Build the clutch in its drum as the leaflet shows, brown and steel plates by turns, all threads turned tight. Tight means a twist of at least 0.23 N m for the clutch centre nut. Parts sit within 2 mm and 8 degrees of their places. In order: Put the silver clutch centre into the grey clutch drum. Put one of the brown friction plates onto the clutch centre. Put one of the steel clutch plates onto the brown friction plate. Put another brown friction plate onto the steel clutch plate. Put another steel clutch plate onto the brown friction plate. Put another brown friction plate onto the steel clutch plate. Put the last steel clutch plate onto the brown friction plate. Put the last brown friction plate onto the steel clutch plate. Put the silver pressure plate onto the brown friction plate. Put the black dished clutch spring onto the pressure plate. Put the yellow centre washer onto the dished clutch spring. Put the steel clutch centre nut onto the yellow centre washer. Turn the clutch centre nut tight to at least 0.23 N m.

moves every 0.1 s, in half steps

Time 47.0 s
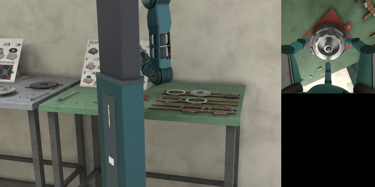C515 R483618736500600500506500400103t500437652i551530652m450529652e520590671

Rt500508500i490494500m509495500
Rt500508500i496497500m505497500
Rt500508500i497498500
Rt500498500
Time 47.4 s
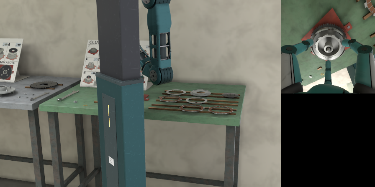C515 R483618736500600500505500400086t500447652i544525652m456525652e520590671

Rt500504500i489493499m510494499
Rt500503500i499499500m501500500
Rt500505500
hold
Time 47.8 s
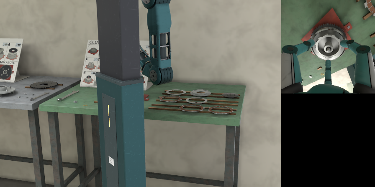C515 R483618736500600500505500400080t500450652i541524652m459524652e520590671

hold
Rt500501500
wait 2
R502508499
R502514499
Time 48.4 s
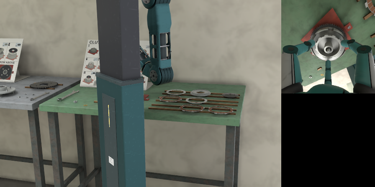C515 R483619735500600500505500400081t500451652i542524652m458524652e520590671

R499514498
R500510500
R500510500
R500512500499498498500
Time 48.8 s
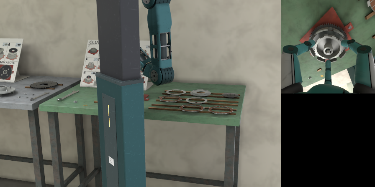C515 R483621735500600500506500400082t500451652i542524652m457525652e521590670

R500504500500494500500
R500500500500490500500
R500500500500488500500
R500500500500490500500
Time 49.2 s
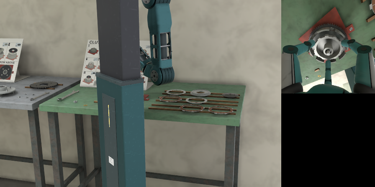C515 R483622735500600500513500401082t500451652i543525652m457525652e521590670

R501500502500500500500
R501500502500510500500
R500500500500514500500
R500500500500516500500
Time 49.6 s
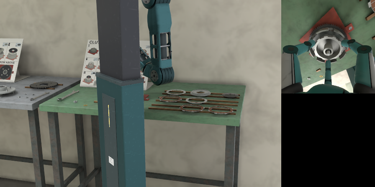C515 R483622735500600500506500400082t500451652i543525652m457525652e521590670

R500500500500514500500
R500498500500510500500
R500492500500506500500
R500486500
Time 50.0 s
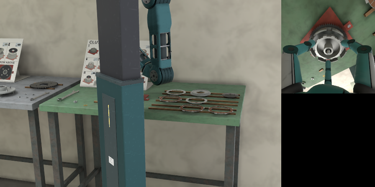C515 R483621735500600500499500400082t500451652i543525652m457525652e521590671

R500478500
R500476500
R500484500
hold
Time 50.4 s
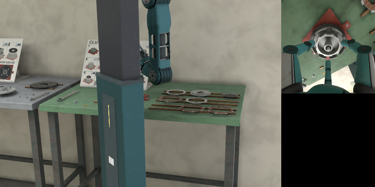C515 R483617735500600500499500400082t500451652i543525652m457525652e519591672

hold
hold
R500502500500520500500
R500504500500538500500
R498504501500542500500
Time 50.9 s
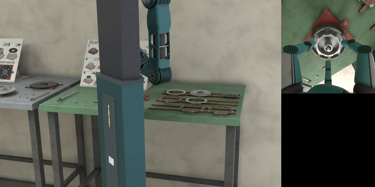C515 R483617735500600500485500401082t500451652i543525652m457525652e519591674

R498504501499540498500
R500504500499538498500
R502504499500534500500
R500502500500520500500
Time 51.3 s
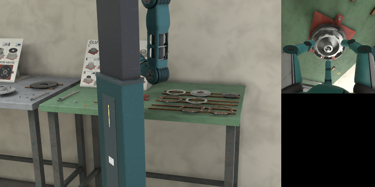C515 R483618735500600500457500410082t500451652i543525652m457525652e516591677

hold
hold
R500508500
R500516500
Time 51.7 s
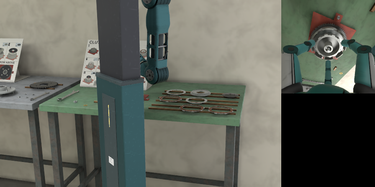C515 R483619735500600500455500411082t500451652i543525652m457525652e516591677

R502514499
R502510499
R500508500
hold
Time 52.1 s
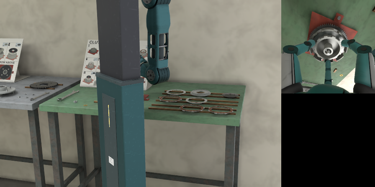C515 R483622735500600500455500411082t500451652i543525652m457525652e517591676

R498502501500494500500
R500500500500490500500
R502500499500490500500
R500500500500490500500
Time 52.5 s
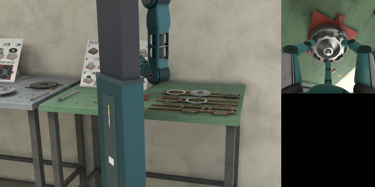C515 R483622735500600500460500408082t500451652i543525652m457525652e517591675

R500500500500498500500
R500500500500508500500
R500500500500514500500
R500500500500516500500
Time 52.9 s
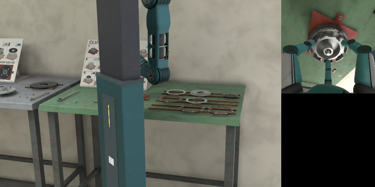C515 R483622735500600500457500410082t500451652i543525652m457525652e517591676

R500500500500514500500
R500498500500512500500
R500492500
R500486500500502500500
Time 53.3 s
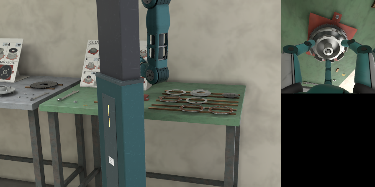C515 R483621735500600500449500414082t500451652i543525652m457525652e516591677

R500480500
R500476500
R500484500
hold
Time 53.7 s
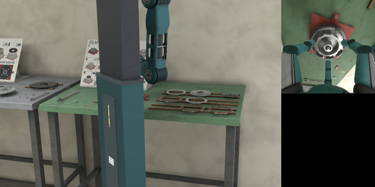C515 R483617735500600500449500414082t500451652i543525652m457525652e514591678

hold
R500492500500492500500t500497500i502501500m498501500
R500484500500482500500t500491500i507504500m493504500
R501480502500476500500t500486500i512507500m488507500
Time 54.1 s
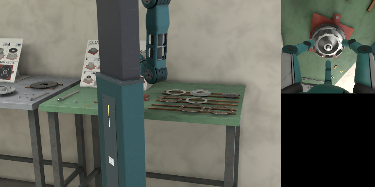C515 R483615735500600500455500411087t500447652i545526652m455526652e514591678

R500478500500474500500t500484500i515509500m485509500
R500480500500476500500t500486500i513507500m487507500
R500484500500480500500
R500492500500488500500
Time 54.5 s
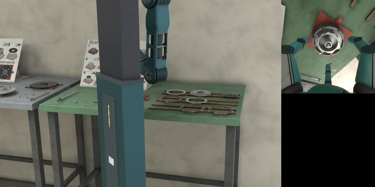C515 R483611735500600500471500404123t500430653i560535653m439535653e514591678

R500498500
hold
hold
B500500501
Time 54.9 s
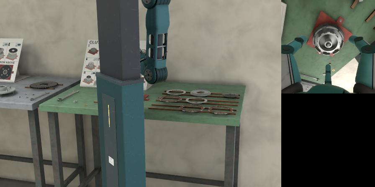C515 R483611735500600500473500404125t500429653i561535653m439535653e514591678

B500500511
B500500528
B500500540
B500500540
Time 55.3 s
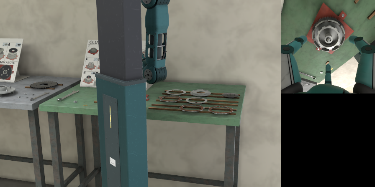C515 R477611734500600500481500402125t500429653i561535653m439535653e514591679

B500500527
B497500509
B486500493
B471500484
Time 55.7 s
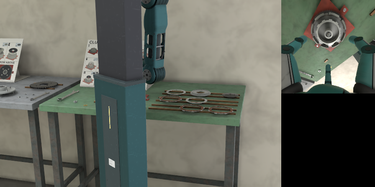C515 R474611732500600499483499401125t500429653i561535653m439535653e511591679

B457501479
B449501475
B446501475
B450501477
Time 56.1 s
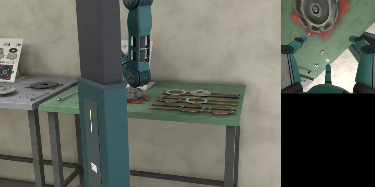C515 R459611719501600500476500403125t500429653i561535653m439535653e495591665

B459501480
B473501487
B488500495
hold
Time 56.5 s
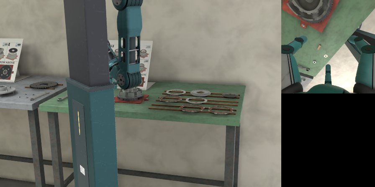C515 R453611714501600500473500404125t500429653i561535653m439535653e485591657

hold
hold
hold
hold
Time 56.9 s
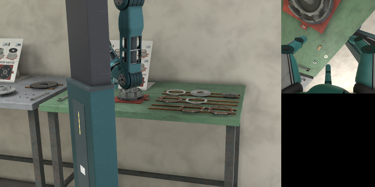C515 R454611714500600500473500404125t500429653i561535653m439535653e486591657

hold
hold
hold
R525500500500510500500
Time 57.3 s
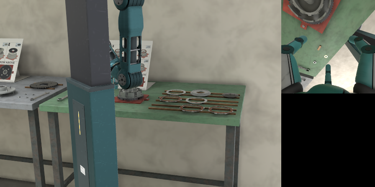C515 R455611715500600500472500404125t500429653i561535653m439535653e485591658

R552500500500522500500
R580502499500532500500
R603502500500538500500
R618502499502540499500
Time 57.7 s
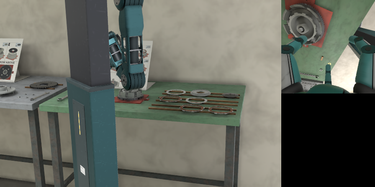C515 R474611714499600500449499414125t500429653i561535653m439535653e489591652

R623502495501540497500
R625502488499538498500
R623500485499536498500
R621500479501536497500
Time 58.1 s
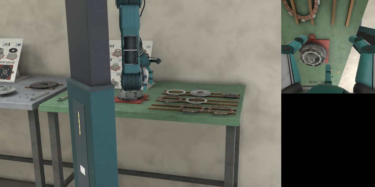C515 R500611712499600500427499432125t500429653i561535653m439535653e488590645

R622502474501536497500
R623502470501534496500
R622500466499534496500
R620500461499534496500
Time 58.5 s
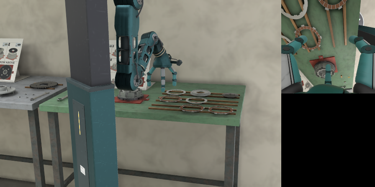C515 R527612704499600500412499453125t500429653i561535653m439535653e483590648

R618502457499536498500
R617502451499538498500
R616500449499538496500
R615500447499540496500
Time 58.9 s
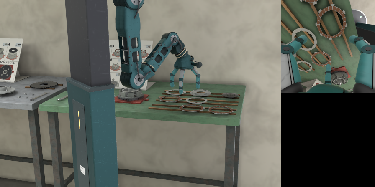C515 R552612694499600500402499480125t500429653i561535653m439535653e489591657

R613502446499542498500
R612502444499544498500
R612502444497546497500
R608504445497548497500
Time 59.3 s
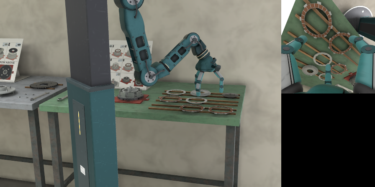C515 R576613681499600500401499514125t500429653i561535653m439535653e504589662

R597510449499546498500
R572526462499538498500
R542542475497528499500
R519544487497516499500
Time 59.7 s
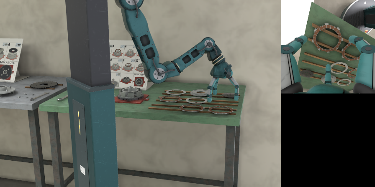C515 R589620673499600500408499539125t500429653i561535653m439535653e514586663

R506536498
R501522502
hold
hold
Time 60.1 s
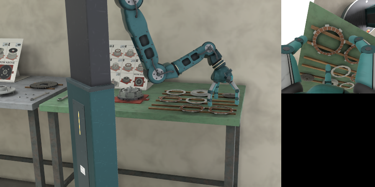C515 R589623673499600500408499540125t500429653i561535653m439535653e513586663

hold
R499524498499494498500
R498546494501488497500
R498548494502490499500
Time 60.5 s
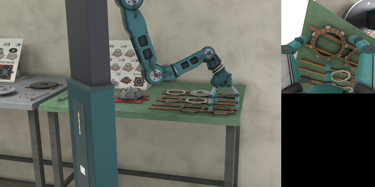C515 R589630673500600500406500535125t500429653i561535653m439535653e511587662

R499538498
R500522500500498500500
Rt500504500i498499500m502499500
Rt500509500i493496500m507496500
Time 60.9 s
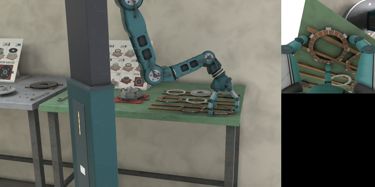C515 R589633673500600500406500533124t500430652i562536652m439535652e510587662

Rt500512500i489494500m510494500
Rt500510500i489494500m511494500
Rt500507500i495497500m505497500
Rt500495501i497498501
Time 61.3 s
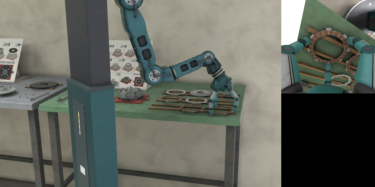C515 R589633673500600500406500533109t500438652i555532652m446531652e510587662

Rt500498501i492495501m507496501
Rt500503501i487493501m512493501
Rt500507500i486492500m513493500
R500502500t500509500i484491500m515491500
R500500500
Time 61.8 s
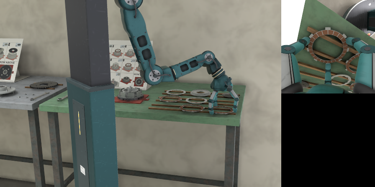C515 R589633673500600500406500533107t500437653i554531652m447530652e510587662

R500496500
R500490500
R500470500
R498448501499498498500
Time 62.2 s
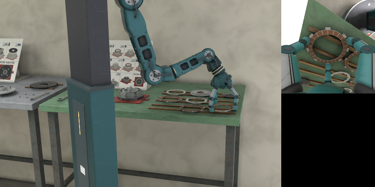C515 R589629673500600500406500533107t500437653i553531652m447530652e510587662

R482428510499490498500
R459420524500480500500
R430442542499474503500
R407470556499470503500
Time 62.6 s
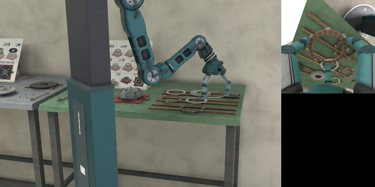C515 R578615679501600500402501518107t500437653i553531652m447530652e507588662

R394488560501470502500
R390496562501470502500
R392502563501470502500
R392504563501470502500
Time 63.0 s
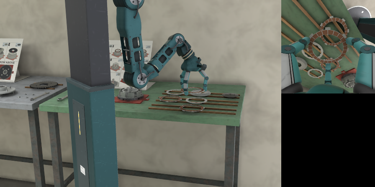C515 R555614693501600500400501496107t500437653i553531652m447530652e493590659

R392502561501470502500
R392502563501470502500
R392502563501470502500
R392502563501470502500
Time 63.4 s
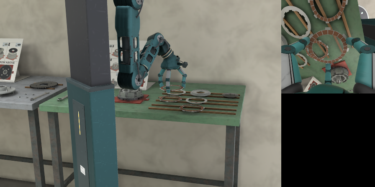C515 R531614706502600499404501473107t500437653i553531652m447530652e486591653

R392502563501472504500
R392500563501470504500
R392500563501470502500
R392502563501470502500
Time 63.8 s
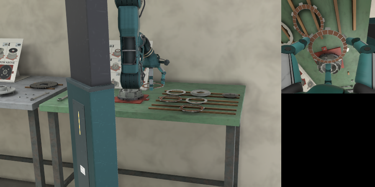C515 R508614720502600500412501453107t500437653i553531652m447530652e487591655

R398502561501472502500
R405502557501474502500
R417502548501478504500
R431504540501482504500
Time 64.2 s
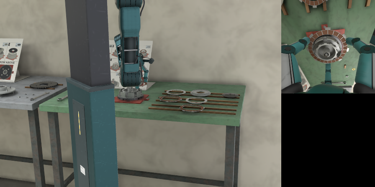C515 R489614731501600500422501438107t500437653i553531652m447530652e486590663

R449506530501486502500
R465506520501490502500
R481504513501494502500
hold
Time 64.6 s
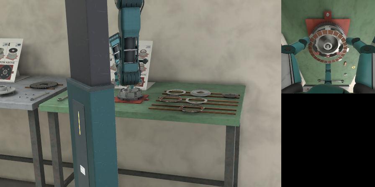C515 R482615735500600500426500433107t500437653i553531652m447530652e484590667

R500500500
hold
hold
R500504500
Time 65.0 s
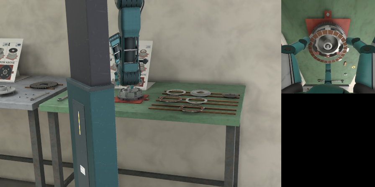C515 R482615735500600500426500433107t500437653i553531652m447530652e484590667

R500510500500498500500
R502522499
R501532497
R499524498
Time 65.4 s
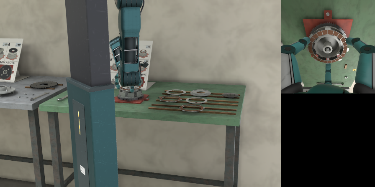C515 R482621735500600500427500432107t500437653i553531652m447530652e485590665

hold
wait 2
Rt500504500i492496500m507496500
Rt500499500i500500501m500500501
Ri501500500m499500500
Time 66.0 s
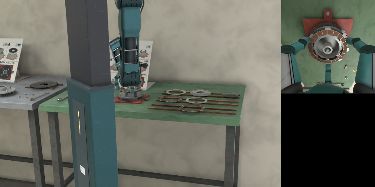C515 R482621735500600500427500432110t500436653i555532652m446531653e485590665

Rt500498500i501501500m499501500
Rt500498500i501501500m499501500
Rt500497500i502501500m498501500
Rt500492500i507504500m493504500
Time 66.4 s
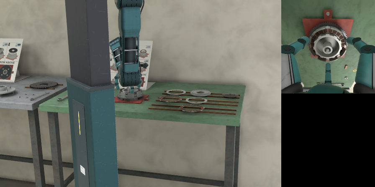C515 R482621735500600500427500432114t500433653i556533652m444532653e485590665

Rt500489500i511506500m488507500
Rt500486500i514508500m485508500
Rt500490499i508505500m491505500
Rt500494500i507504500m494504500
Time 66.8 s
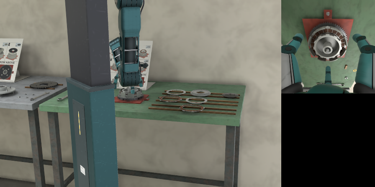C515 R482621735500600500427500432146t500418653i570541653m429541653e485590665

Rt500498500i501501500m499501500
R505488503t500511500i494496500m506497500
R512468504500502500500t500514500i490494500m510494500
R535460511i490494499m509495499
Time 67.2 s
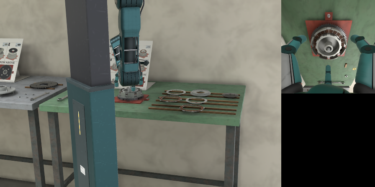C515 R484616736500600501426500433129t500428653i564537653m436537653e485590666

R567466524500504500500t500501500i499500500m499500500
R594478534t500503501i491495502m508495502
R607490538500506500500t500495500i498499500m503499500
R612498539499506498500t500501499m502499499
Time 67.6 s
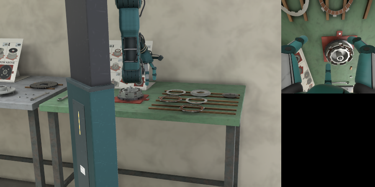C515 R505612743499600500424500435121t500428653i558533653m441534654e488589674

R612500539499506498500t500502499i502501499
R612500539t500512501i487493501m512493501
R610500540502504499500t500501500i500500499m501499500
R607502538502506499500t500506500i492496500m508495500
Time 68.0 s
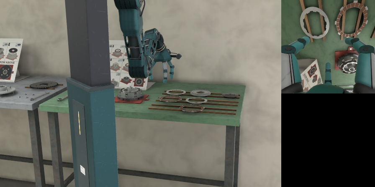C515 R529612751499600500422499438111t500434653i554531653m445532654e496585684

R600508536501506497500t500496499i507504499m495503499
R579522529501504497500
R552538518
R527544510502502499500
